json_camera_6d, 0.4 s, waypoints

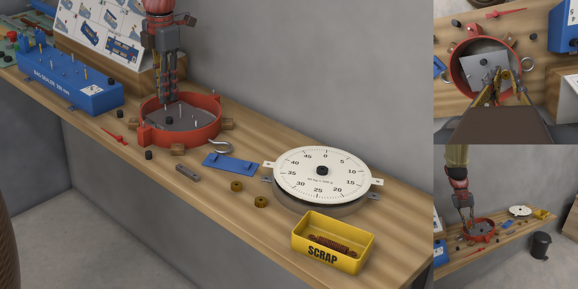R -128 -128 1379, 0 84 54, -61 -43 67, 22. Camera 723, 0 -84 -55
{"arm": {"position": [-0.128, -0.128, 1.379], "rotation": [-0.796, 0.329, -0.509, -0.606, -0.429, 0.670], "gripper": 0.022}}

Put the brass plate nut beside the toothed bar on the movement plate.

{"arm": {"position": [-0.128, -0.126, 1.380], "rotation": [-0.796, 0.329, -0.509, -0.606, -0.429, 0.670], "gripper": 0.018}}
